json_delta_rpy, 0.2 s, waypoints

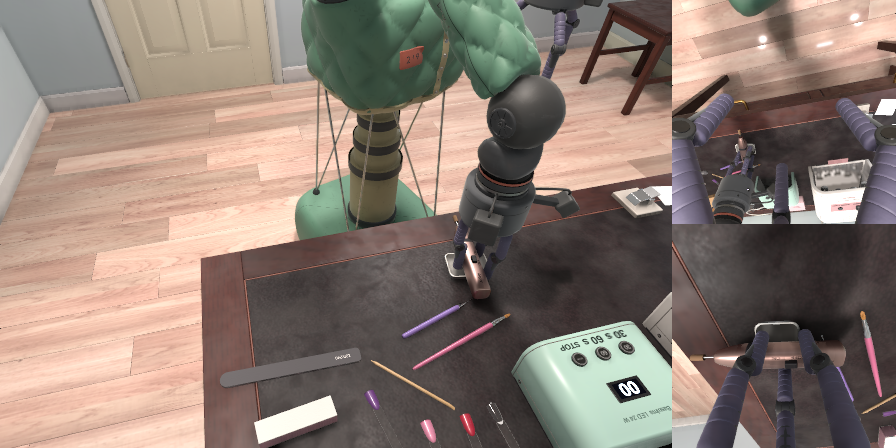R 660 -279 27, 0 0 -100, 100 6 0, 35. L 492 -57 207, 0 0 -100, 0 100 0, 102. Camera 916 -652 514, -62 34 -71, 49 87 -1

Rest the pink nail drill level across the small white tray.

{"right": {"position": {"x": 0.0, "y": 0.1, "z": 0.1}, "rotation": {"roll": -0.1, "pitch": 0.3, "yaw": -0.4}, "grip": 0.61}, "left": {"position": {"x": 0.0, "y": -0.1, "z": 0.0}, "rotation": {"roll": -0.1, "pitch": -0.1, "yaw": 0.0}}}
